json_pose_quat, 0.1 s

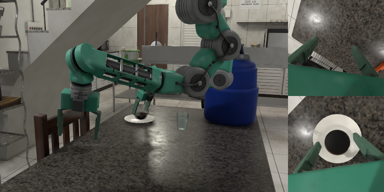R 389 -319 845, 35 -14 -93, -38 -93 0, 100. L 333 463 974, 15 -8 -99, -94 -33 -12, 104. Base. Camera -136 1231 1283, 30 -93 -21, -95 -31 1
{"right": {"position": [0.389, -0.319, 0.845], "rotation": [0.037, 0.963, -0.188, 0.189], "gripper": 0.100}, "left": {"position": [0.333, 0.463, 0.974], "rotation": [0.013, -0.811, 0.578, -0.085], "gripper": 0.104}, "base": [0.000, 0.000, 0.000]}

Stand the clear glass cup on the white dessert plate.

{"right": {"position": [0.388, -0.320, 0.839], "rotation": [0.036, 0.963, -0.187, 0.190], "gripper": 0.091}}
